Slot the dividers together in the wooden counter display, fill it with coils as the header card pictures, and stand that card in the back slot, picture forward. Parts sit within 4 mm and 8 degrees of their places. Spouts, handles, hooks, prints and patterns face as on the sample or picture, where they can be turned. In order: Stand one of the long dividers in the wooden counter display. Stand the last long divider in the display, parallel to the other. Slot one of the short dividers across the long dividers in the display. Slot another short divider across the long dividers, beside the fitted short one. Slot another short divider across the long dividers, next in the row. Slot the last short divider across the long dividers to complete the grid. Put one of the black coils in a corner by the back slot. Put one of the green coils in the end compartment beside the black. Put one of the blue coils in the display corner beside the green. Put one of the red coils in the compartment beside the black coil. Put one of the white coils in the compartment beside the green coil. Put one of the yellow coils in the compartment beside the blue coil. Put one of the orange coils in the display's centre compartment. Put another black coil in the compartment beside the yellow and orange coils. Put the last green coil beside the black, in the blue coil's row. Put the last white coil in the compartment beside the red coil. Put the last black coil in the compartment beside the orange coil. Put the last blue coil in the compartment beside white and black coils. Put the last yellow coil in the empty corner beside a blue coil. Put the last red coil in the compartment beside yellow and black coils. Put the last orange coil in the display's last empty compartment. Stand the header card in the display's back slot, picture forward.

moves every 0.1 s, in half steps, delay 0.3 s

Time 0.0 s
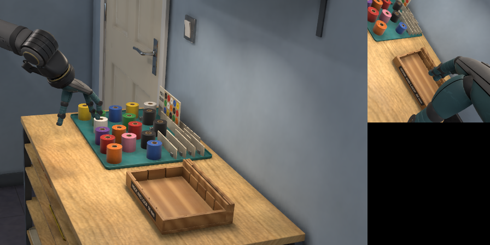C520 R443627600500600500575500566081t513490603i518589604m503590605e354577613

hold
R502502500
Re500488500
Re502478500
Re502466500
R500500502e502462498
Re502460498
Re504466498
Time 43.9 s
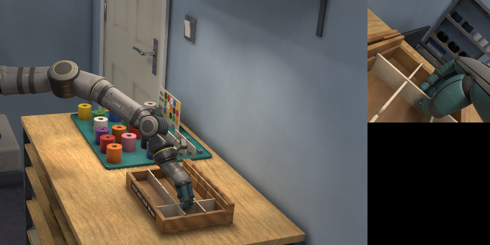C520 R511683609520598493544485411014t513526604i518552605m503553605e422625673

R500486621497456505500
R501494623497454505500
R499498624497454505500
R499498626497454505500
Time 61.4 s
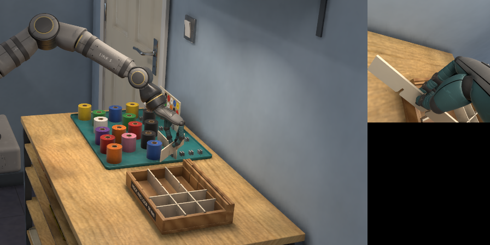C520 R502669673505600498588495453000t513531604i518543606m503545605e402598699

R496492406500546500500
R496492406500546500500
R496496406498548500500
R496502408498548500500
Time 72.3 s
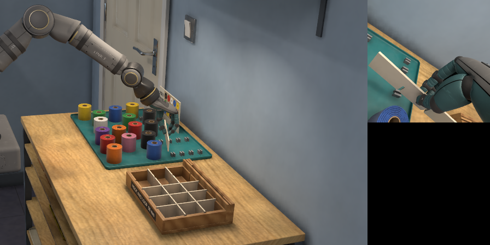C520 R496672703505600501600495502000t513532604i518544605m504546605e398590695

R498492424500546500500
R500492424500546500500
R498492424498548500500
R498492424498548500500
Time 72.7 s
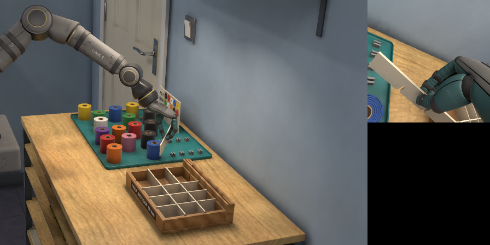C520 R496670688505600499596495472000t513532604i518544605m504546605e396593702

R498492424498548500500
R500494422500546500500
R500492422500546500500
R498492422500546500500
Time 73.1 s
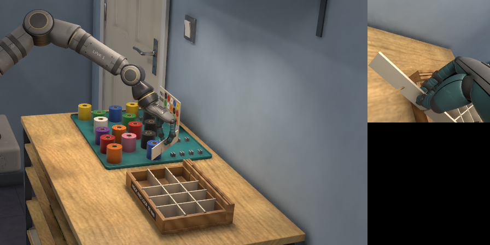C520 R495669675504600497584495446000t513532604i518544605m504546605e398599705

R498492424500546500500
R498494424498546500500
R498500424498546500500
R499508428498544500500
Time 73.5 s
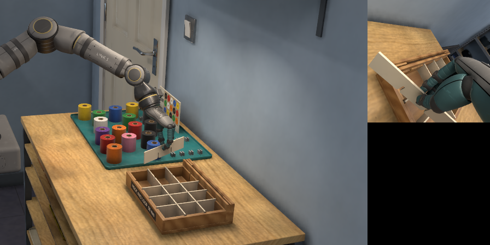C520 R495668662503600496567495426000t513532604i518544605m504546605e402604705

R499528447500534500500
R500544467500520500500
R499540486
hold
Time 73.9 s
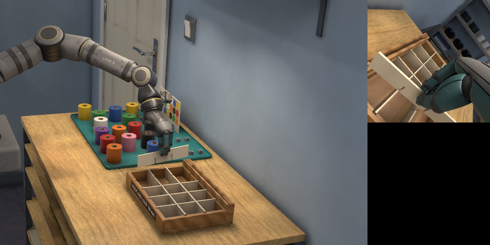C520 R495668651502600495548495412000t513532604i518544605m504546605e406608702

R500508498
hold
hold
hold
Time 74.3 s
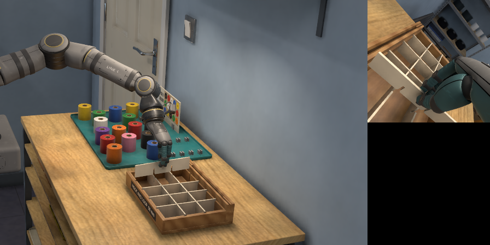C520 R495674647502600495540495408000t513532604i518544605m504546605e409613701

R502502500500504500500
R504508501500508502500
R506510501501510504500
R506512501501508504500
R506510501500506502500
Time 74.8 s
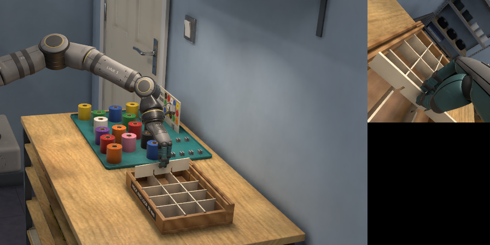C520 R495674647502600495539495408000t513532604i518544605m504546605e409613701

R504510501
R502512500
R500516500
R500514500
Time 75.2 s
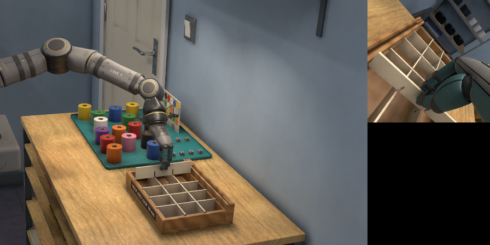C520 R496676647500600495534495406000t513532604i518544605m504546605e411616699

hold
hold
hold
hold
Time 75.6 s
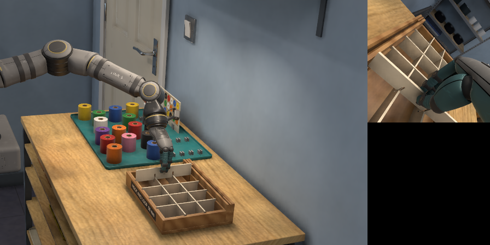C520 R496678647500600495534495406000t513532604i518544605m504546605e412617699

R500516500t500508497i499495498m500497498
R500530500t501513495i499491497m500495497
R500542500498500499500t502515494i499489496m500494497
R501542498t502515494
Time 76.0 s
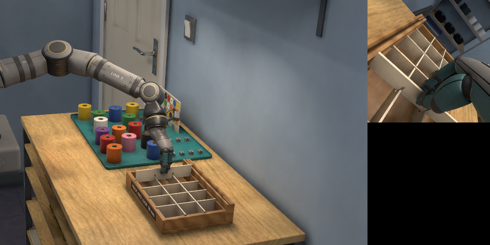C520 R496679648500600495534495406000t513532604i518544605m504546605e412617699

R501532498
hold
hold
hold
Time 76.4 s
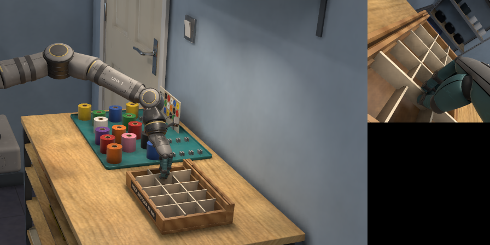C520 R496684648501600494534494406000t512533604i517543606m503545605e412620699

R500502500t501508498i500495498m500498499
R500500500t500499500i500499500m500499500
Ri500501500m500501500
Rt500499500i500502500m500502500
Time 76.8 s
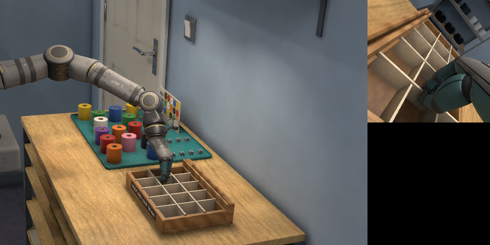C520 R496685648501600494534494406000t512533604i518543606m503545605e412621699

Rt500498500i500504500m500503500
Rt500498500i500504500m500503500
Rt501494500i500511499m500505500
Rt501495500i500513498
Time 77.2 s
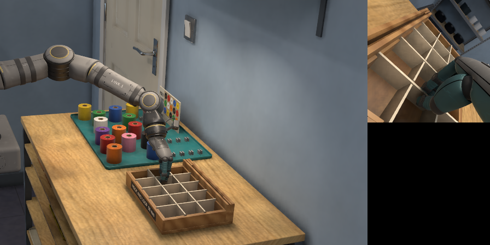C520 R496685648501600494534494406002t512531604i518544606m503546605e412621699

Rt501498500i500509498m500503500
Ri500502500
R500480500e497498505
R500456500t500498500i500500501m500503500
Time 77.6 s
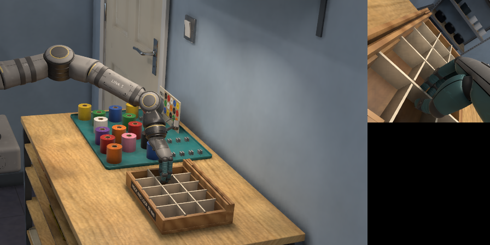C520 R496686648501600494534494406014t512526604i517553605m503551605e412621699

R497438523500492500500t500492500i500507500m500509500
R493436555500480500500t500487501i500512500m500514501
R487450592500468500500t500483500i500516499m500516500
R484472615500460502500t500485500i500514500m500514500
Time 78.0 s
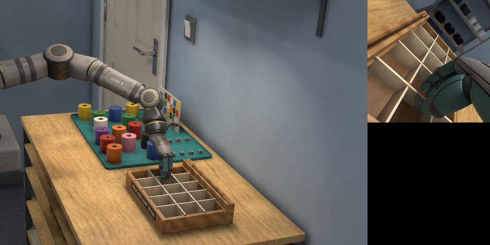C520 R496682648501600494534494406016t513525604i517554606m503554605e412621700

R483488625500456502500i500509500
R481496628500454502500
R481498628502454501500
R481500628503454503500t500499500
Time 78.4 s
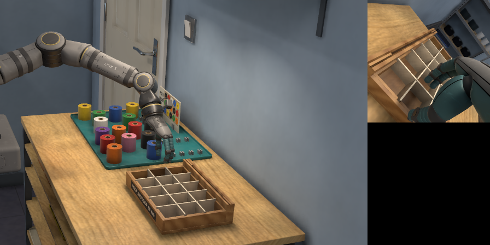C520 R494674663502600494551494414052t513508605i518572605m503572605e405613707

R483498627503454503500
R482498628500454502500
R482498628500454502500e458486522
R481498628502454501500
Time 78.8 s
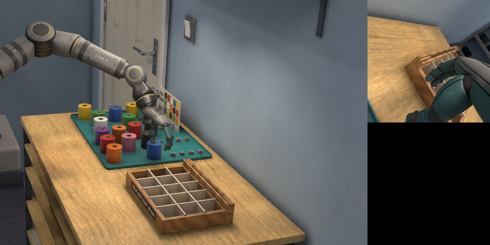C520 R491674685502600496572496431057t513504605i518574605m503574605e396608713

R483498627502454501500
R483498627502454501500
R484498629502454501500
R483498627502454501500
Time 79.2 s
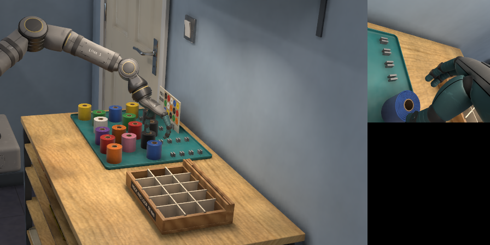C520 R488673709502600497589497455057t513504605i518574605m503574605e387604717

R483498627502454501500
R481498628500454502500
R481498628500454502500
R483498627502454501500
